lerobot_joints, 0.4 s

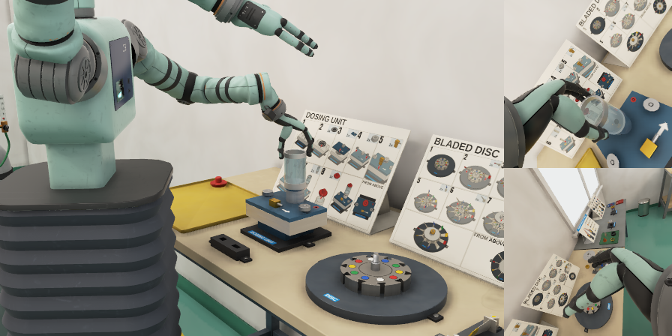R joints -10 147 37 137 -122 49 -4, 405 -145 546, 61 66 -43, 57 -75 -33, 81, tips 13 -10 103, 18 89 104, 3 90 105. L joints 27 58 -36 119 61 -103 103, 444 290 220, 0 0 -100, -94 -35 0, 64, tips 13 -1 104, 20 -77 105, 5 -77 105. Torso joints 436. Base. Camera 325 -1212 610, 0 96 -27, 100 -1 -2
{"right_j1.pos": -10.3, "right_j2.pos": 146.9, "right_j3.pos": 36.7, "right_j4.pos": 137.1, "right_j5.pos": -122.0, "right_j6.pos": 49.0, "right_j7.pos": -4.3, "right_grip.pos": 100, "right_thumb_x.pos": 12.6, "right_thumb_y.pos": -10.3, "right_thumb_z.pos": 103.3, "right_index_x.pos": 17.8, "right_index_y.pos": 89.0, "right_index_z.pos": 104.3, "right_middle_x.pos": 3.4, "right_middle_y.pos": 89.6, "right_middle_z.pos": 105.3, "left_j1.pos": 27.4, "left_j2.pos": 58.1, "left_j3.pos": -35.7, "left_j4.pos": 119.1, "left_j5.pos": 60.9, "left_j6.pos": -103.1, "left_j7.pos": 103.3, "left_grip.pos": 79, "left_thumb_x.pos": 12.8, "left_thumb_y.pos": -1.1, "left_thumb_z.pos": 104.4, "left_index_x.pos": 20.1, "left_index_y.pos": -77.2, "left_index_z.pos": 105.1, "left_middle_x.pos": 5.2, "left_middle_y.pos": -77.3, "left_middle_z.pos": 105.2, "t1.pos": 435.6, "forward.pos": 0.0, "left.pos": 0.0, "turn_left.pos": 0.0}

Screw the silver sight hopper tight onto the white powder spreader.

{"right_j1.pos": -10.4, "right_j2.pos": 146.9, "right_j3.pos": 36.7, "right_j4.pos": 137.1, "right_j5.pos": -122.1, "right_j6.pos": 49.0, "right_j7.pos": -4.3, "right_grip.pos": 100, "right_thumb_x.pos": 12.6, "right_thumb_y.pos": -10.3, "right_thumb_z.pos": 103.3, "right_index_x.pos": 17.8, "right_index_y.pos": 89.0, "right_index_z.pos": 104.3, "right_middle_x.pos": 3.4, "right_middle_y.pos": 89.6, "right_middle_z.pos": 105.3, "left_j1.pos": 27.6, "left_j2.pos": 58.0, "left_j3.pos": -35.6, "left_j4.pos": 118.8, "left_j5.pos": 60.9, "left_j6.pos": -102.9, "left_j7.pos": 103.1, "left_grip.pos": 65, "left_thumb_x.pos": 12.8, "left_thumb_y.pos": -6.1, "left_thumb_z.pos": 104.4, "left_index_x.pos": 20.1, "left_index_y.pos": -71.2, "left_index_z.pos": 105.1, "left_middle_x.pos": 5.2, "left_middle_y.pos": -72.3, "left_middle_z.pos": 105.2, "t1.pos": 435.6, "forward.pos": 0.1, "left.pos": 0.1, "turn_left.pos": 0.0}
